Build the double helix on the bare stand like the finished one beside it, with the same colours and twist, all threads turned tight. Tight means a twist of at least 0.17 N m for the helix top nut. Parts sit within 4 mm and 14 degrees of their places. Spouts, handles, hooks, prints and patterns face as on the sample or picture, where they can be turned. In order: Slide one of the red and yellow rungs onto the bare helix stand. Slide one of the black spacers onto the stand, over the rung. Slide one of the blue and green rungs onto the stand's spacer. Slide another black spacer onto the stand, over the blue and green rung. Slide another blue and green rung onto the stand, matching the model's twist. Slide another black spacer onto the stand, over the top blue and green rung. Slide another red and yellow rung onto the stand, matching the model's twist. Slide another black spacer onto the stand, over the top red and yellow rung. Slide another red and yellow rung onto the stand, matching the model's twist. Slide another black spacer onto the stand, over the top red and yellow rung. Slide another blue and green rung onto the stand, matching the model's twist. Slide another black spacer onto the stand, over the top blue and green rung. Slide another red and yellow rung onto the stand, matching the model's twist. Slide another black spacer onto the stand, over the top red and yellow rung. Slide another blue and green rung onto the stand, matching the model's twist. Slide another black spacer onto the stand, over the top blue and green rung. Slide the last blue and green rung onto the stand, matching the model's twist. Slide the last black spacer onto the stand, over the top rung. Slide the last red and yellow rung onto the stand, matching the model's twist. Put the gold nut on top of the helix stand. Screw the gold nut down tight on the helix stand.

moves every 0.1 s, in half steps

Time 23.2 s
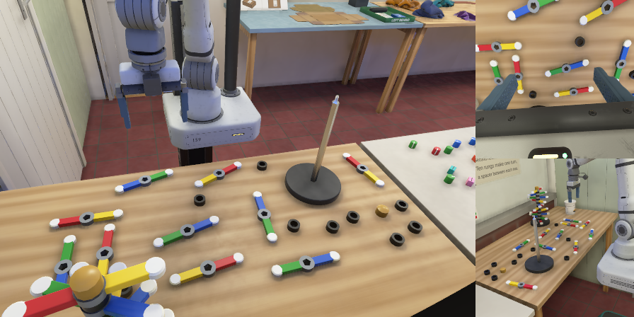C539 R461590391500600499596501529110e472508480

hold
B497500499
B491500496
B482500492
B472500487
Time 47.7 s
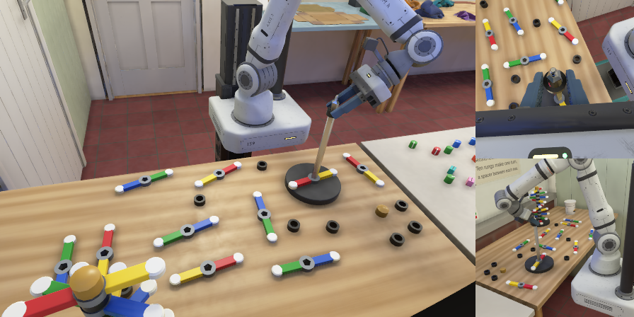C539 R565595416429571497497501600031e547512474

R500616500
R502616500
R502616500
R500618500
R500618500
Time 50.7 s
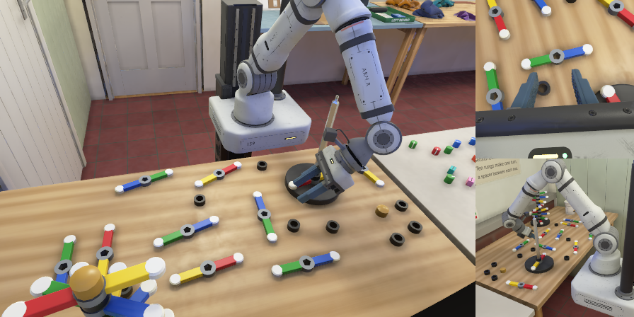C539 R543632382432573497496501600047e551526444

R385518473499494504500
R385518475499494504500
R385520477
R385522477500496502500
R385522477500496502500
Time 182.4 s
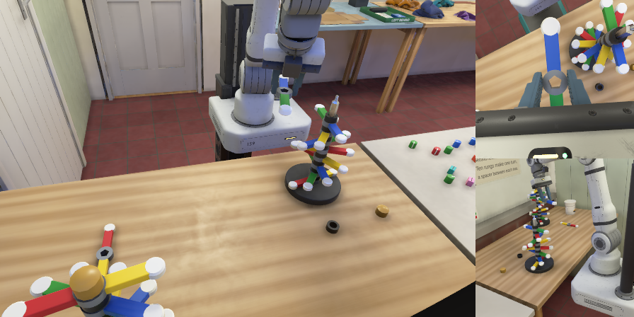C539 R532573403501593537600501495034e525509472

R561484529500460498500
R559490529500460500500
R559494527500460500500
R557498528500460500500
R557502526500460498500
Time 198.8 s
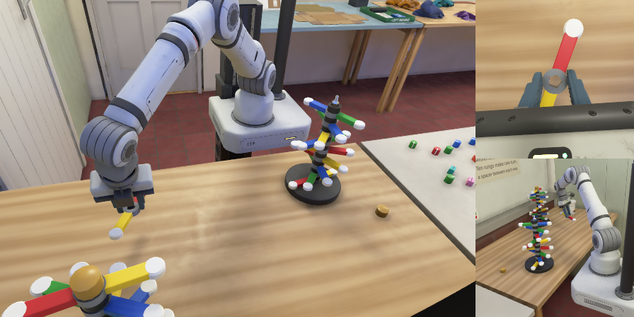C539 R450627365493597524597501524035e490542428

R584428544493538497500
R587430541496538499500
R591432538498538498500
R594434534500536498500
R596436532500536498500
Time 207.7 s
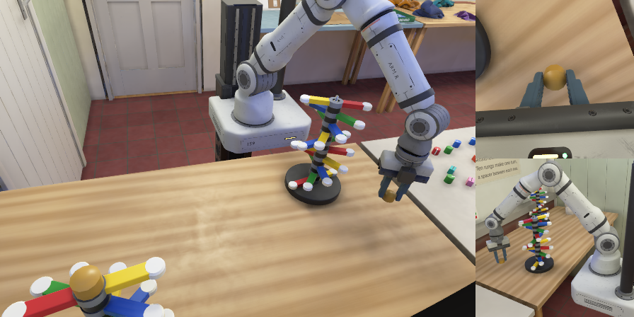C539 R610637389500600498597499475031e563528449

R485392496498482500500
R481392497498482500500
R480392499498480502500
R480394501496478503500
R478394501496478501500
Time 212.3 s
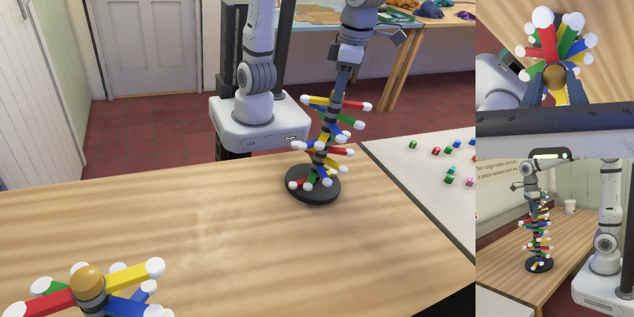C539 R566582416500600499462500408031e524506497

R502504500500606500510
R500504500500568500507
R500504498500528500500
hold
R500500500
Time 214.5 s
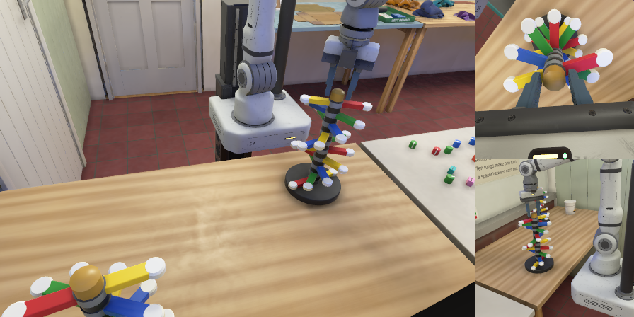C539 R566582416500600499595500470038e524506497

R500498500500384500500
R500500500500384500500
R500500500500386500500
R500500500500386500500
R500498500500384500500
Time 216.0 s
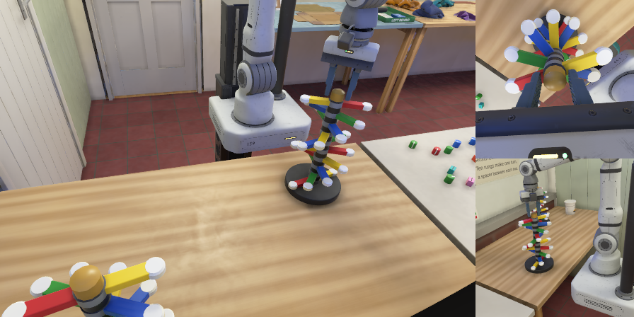C539 R566582416500600499406501533038e524506497

R500498500500392500500
R500498500500432500500
R500500500500474500500
hold
R500500500500500500489
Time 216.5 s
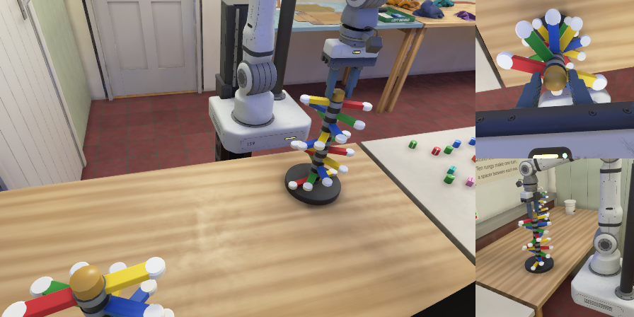C539 R566582416500600499402500483038e524506497

hold
hold
hold
hold
hold
R500500500500546500495
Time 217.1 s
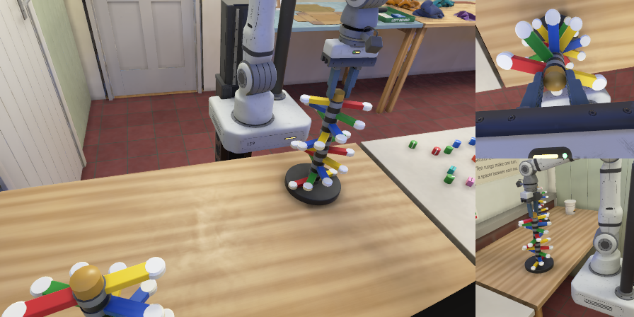C539 R566582416500600499401500483031e524506496

R500502500500592500500
R500502500500612500500
R500504500500614500500
R500504500500616500500
R502504500500616500500
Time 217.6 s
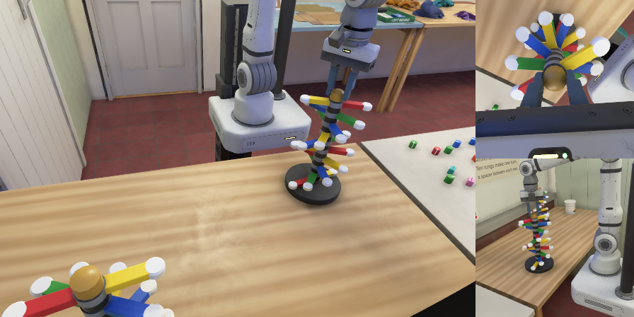C539 R566582416500600499427501569031e524506497

R502504500500614500500
R502504500500614500500
R502504500500616500500
R502504500500616500500
R502504500500614500500
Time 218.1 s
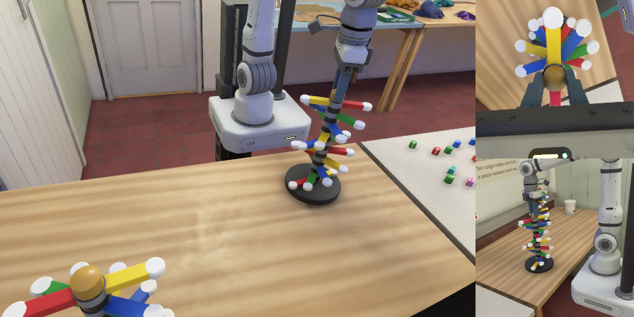C539 R566582416500600499522501598031e524506497

R502504498500614500500
R502504498500616500500
R502504498500616500500
R502504498500616500500
R502504498500614500500
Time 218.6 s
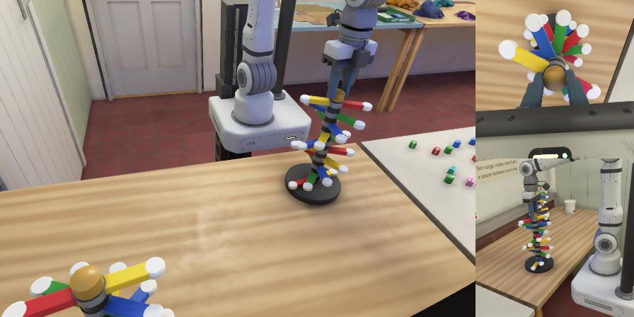C539 R566582416500600499595500531031e524506497

R502504498500614500500
R502504498500616500500
R500504498500616498500
R500504498500616498500
R500504498500616500500
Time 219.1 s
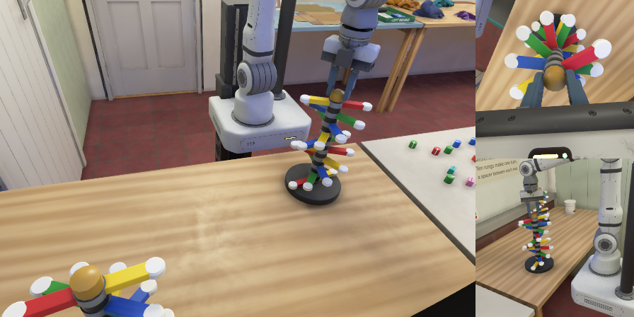C539 R566582416500600499582499443031e524506497

R500504498500614500500
R500504498500614500500
R500504498500616500500
R498504498500616500500
R498504498500616500500
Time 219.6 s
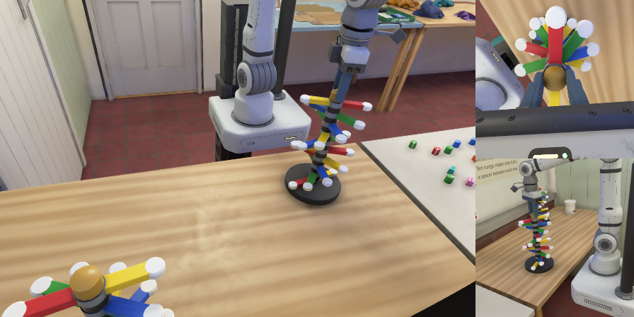C539 R566582416500600499483499402031e524506496

R498504498500616500500
R498504500500608500510
R498504500500568500508
R500504500500526500500
R500500500
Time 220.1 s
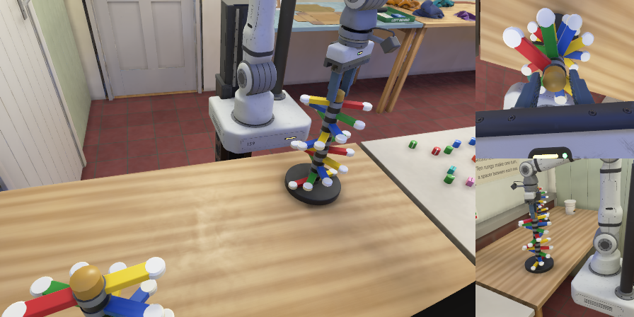C539 R566582416501600500422500438039e524506496

hold
hold
hold
R500500500498458500500
R500498500498414500500
R500496500500392500500
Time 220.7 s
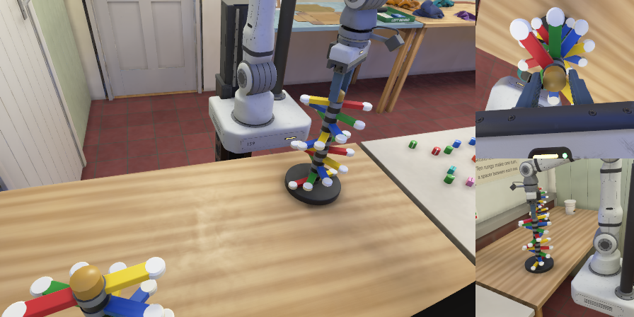C539 R566582416500600499443499418039e524506497

R500496500500392500500
R500500500500392500500
R500500500500392500500
R500500500500392500500
R500500500500392500500
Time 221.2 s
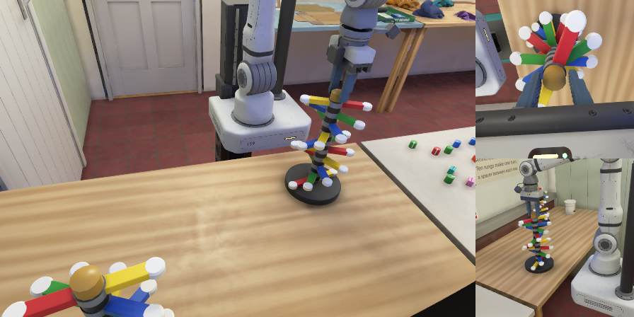C539 R566582416501600499536499407039e524506497

R500500500500390500500
R500500500500390500500
R500500500500392500500
R500500500500392500500
R500498500500392500500
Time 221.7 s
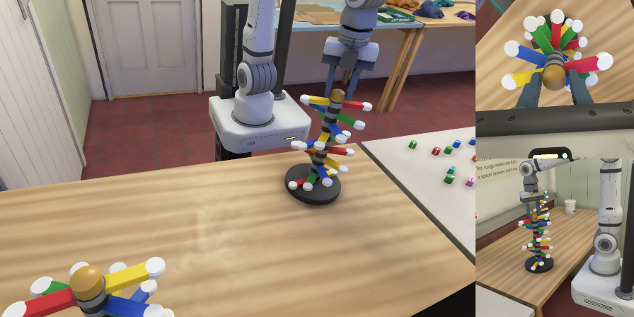C539 R566582416501600499597499478039e524506497

R500500500500392500500
R500500500500392500500
R500500500500392500500
R500500500500390500500
R500500500498390500500
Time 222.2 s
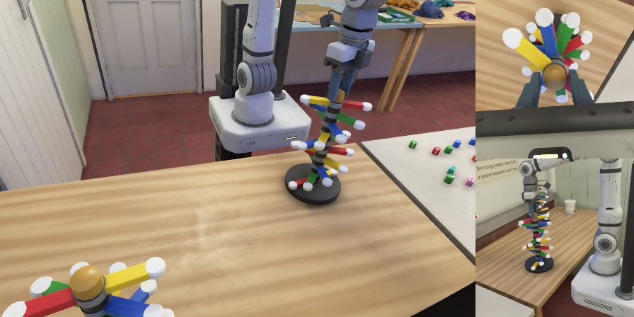C539 R566582416501600499573500568039e524506496

R500500500498392500500
R500498500500392500500
R500500500500392500500
R500500500500392500500
R500500502500392500500
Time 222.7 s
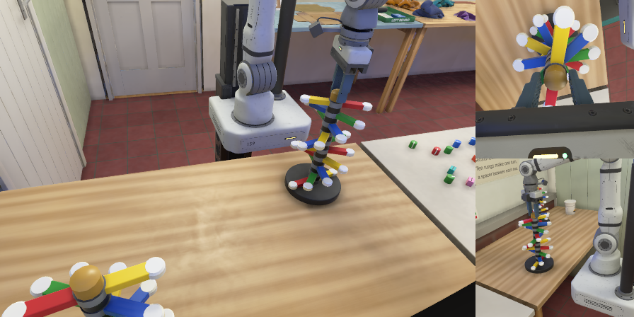C539 R566582416501600499485501599039e524506497

R500500500500390500500
R500500500500390500500
R500500500500392500500
R500498500498392500500
R500500500498392500500
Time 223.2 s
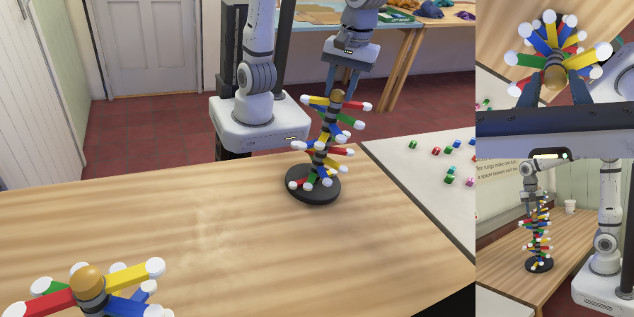C539 R566582416500600499410501543039e524506496

R498500500500392500500
R498500500500398500500
R500500500500434500500
hold
hold
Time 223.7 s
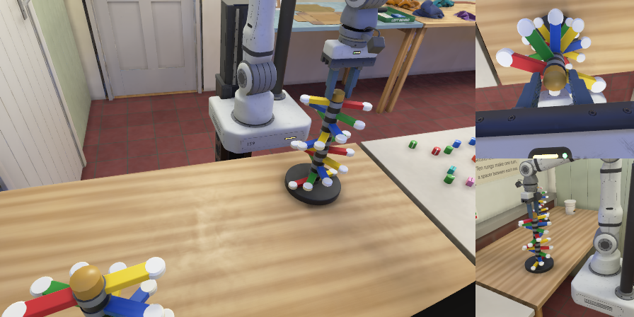C539 R566582416500600499403500477039e524506497

R500498500500500500489
hold
R500500500
hold
hold
hold
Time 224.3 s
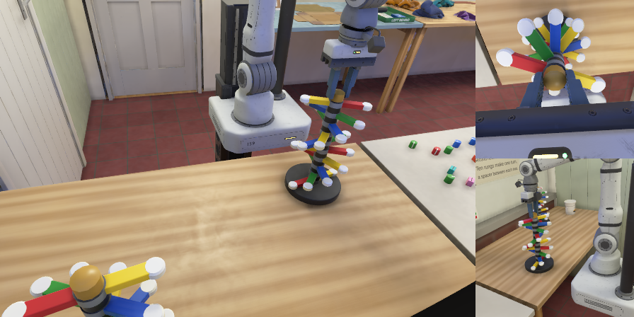C539 R566582416500600499403500476031e524506497

R500502500500544500495
R500502500500588500500
R500504500500608500500
R500504500500608500500
R500504500500608500500
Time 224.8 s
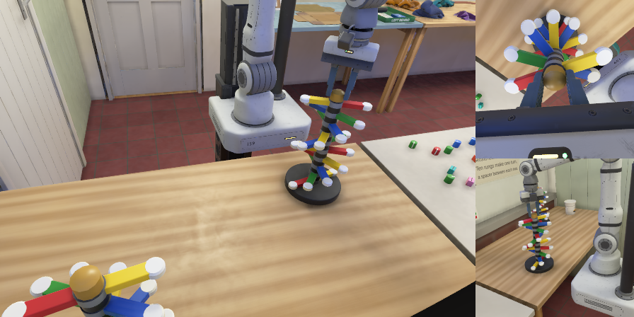C539 R566582416500600499414501551031e524506497

R500504500500610500500
R500504500500610500500
R500504500500610500500
R500504500500610500500
R500504500500610500500
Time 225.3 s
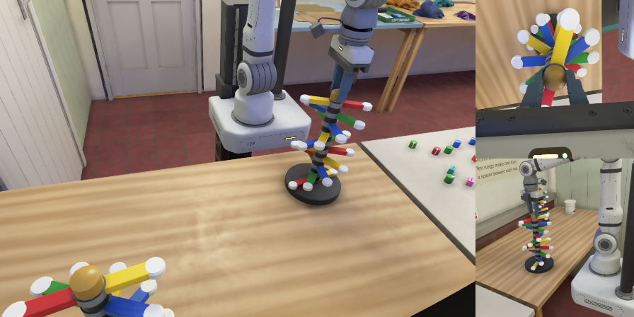C539 R566582416500600499494501600031e524506497

R500504500500610500500
R500504500500610500500
R500504498500610500500
R500504498500610500500
R500504498500610500500
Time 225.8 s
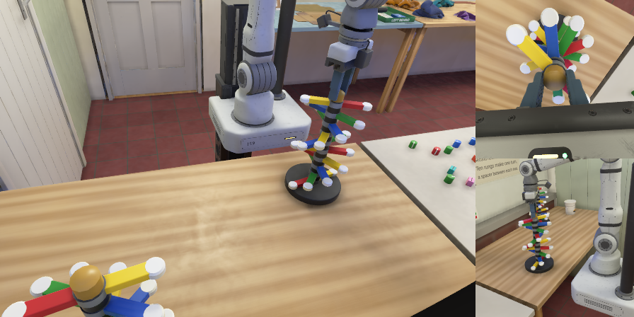C539 R566582416500600499579500561031e524506496

R500504498500610500500
R500504498500610500500
R500504498500610500500
R500504498500608500500
R500504498500608500500
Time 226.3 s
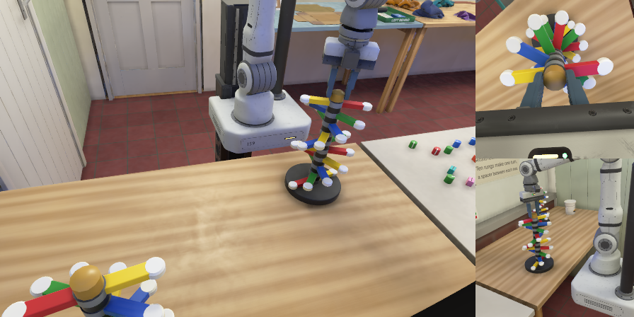C539 R566582416500600499598499478031e524506496

R500504498500610500500
R500504498500610500500
R500504498500610500500
R500504498500610500500
R500504498500610500500
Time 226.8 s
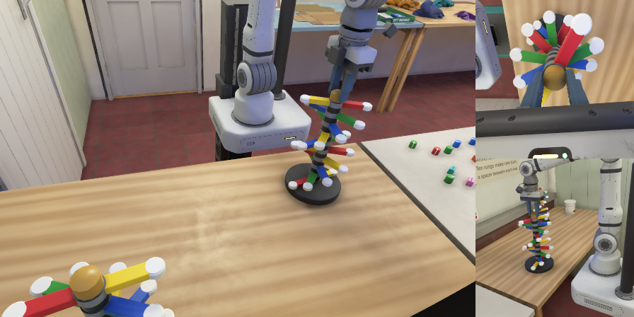C539 R566582416500600499527499404031e524506497

R500504498500610500500
R500504498500610500500
R500504500500610500500
R500504500500610500500
R500504500500602500510
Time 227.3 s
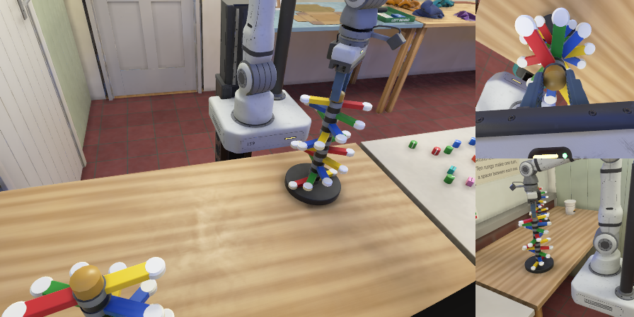C539 R566582416500600499436499423031e524506497

R500504500500566500508
hold
R500502498500506500500
hold
hold
hold
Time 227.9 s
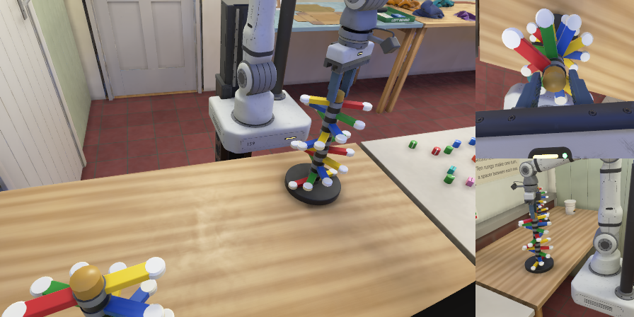C539 R566583416500600499422500438039e524506496

R500498502500456500500
R500498502500412500500
R500498500500392500500
R500498500500392500500
R500498500500392500500
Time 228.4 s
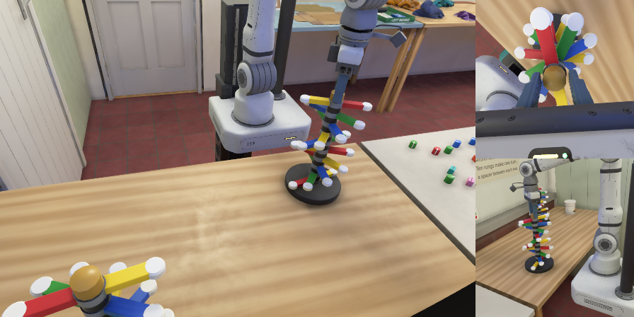C539 R566582416500600499479499402039e524506497

R500498500500392500500
R500500500500392500500
R500500500500392500500
R500500500500392500500
R500500500500392500500
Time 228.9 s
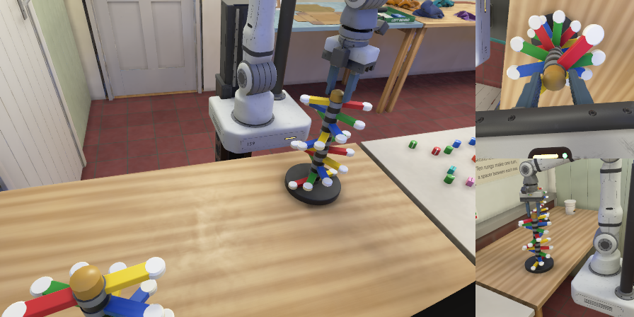C539 R566582416500600499569499427039e524506497

R500500500500392500500
R500500500500392500500
R500500500500392500500
R500500500500392500500
R500500500500392500500
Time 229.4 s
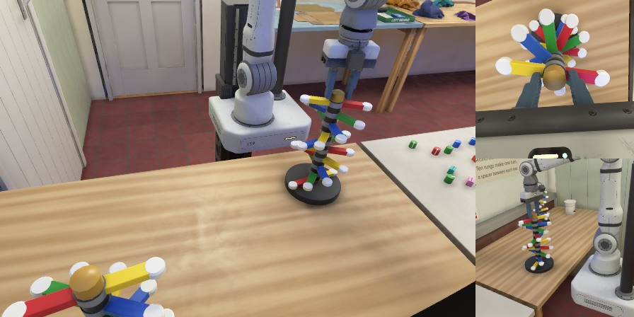C539 R566582416501600499599500516039e524506497

R500498500500392500500
R500498500500392500500
R500500500500392500500
R500500500500392500500
R500500500498392500500
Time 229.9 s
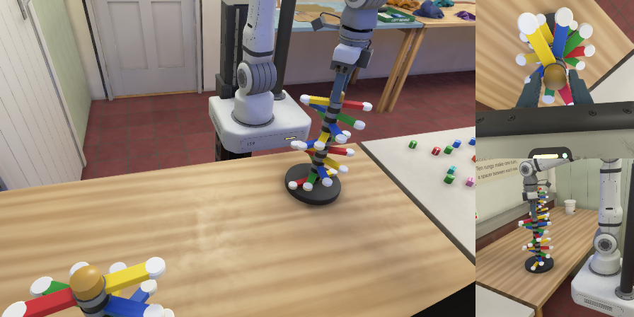C539 R566582416501600499543500590039e524506496

R500500500498392500500
R500500500500392500500
R500500500500392500500
R500500500500392500500
R498500500500392500500
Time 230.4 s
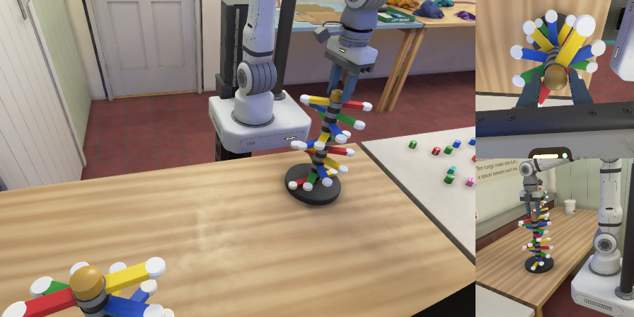C539 R566582416501600499450501587039e524506497

R500500500500392500500
R500500500500392500500
R500500500498392500500
R500500500498392500500
R500500500500398500500
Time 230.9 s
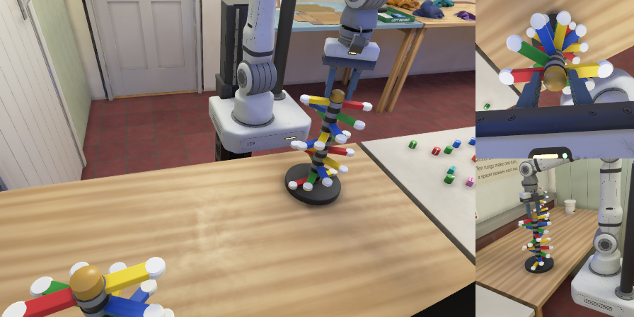C539 R566582416500600499400500508039e524506497

R500498500500434500500
hold
hold
R500500500500500500489
hold
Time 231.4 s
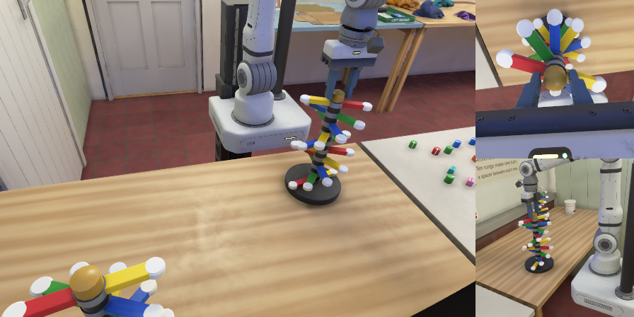C539 R566582416500600499402500478039e524506497

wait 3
R500500500500500500495
hold
hold
R500502500500544500500
R500502500500588500500
